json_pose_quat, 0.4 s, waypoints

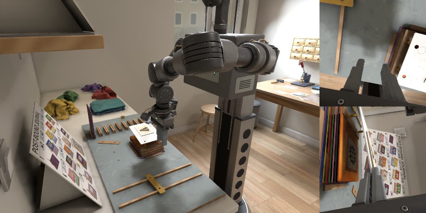R 412 -68 920, 82 57 -7, 0 14 99, 1. L 440 131 931, 0 0 -100, 0 -100 0, 31. Base. Camera 790 785 1371, -43 -83 -36, -88 47 -1
{"right": {"position": [0.412, -0.068, 0.920], "rotation": [0.349, 0.302, 0.668, 0.584], "gripper": 0.001}, "left": {"position": [0.440, 0.131, 0.931], "rotation": [0.001, 1.000, 0.002, 0.002], "gripper": 0.031}, "base": [0.000, 0.000, 0.000]}

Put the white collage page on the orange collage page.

{"right": {"position": [0.412, -0.064, 0.910], "rotation": [0.349, 0.303, 0.668, 0.584], "gripper": 0.000}, "base": [0.000, 0.000, -0.001]}
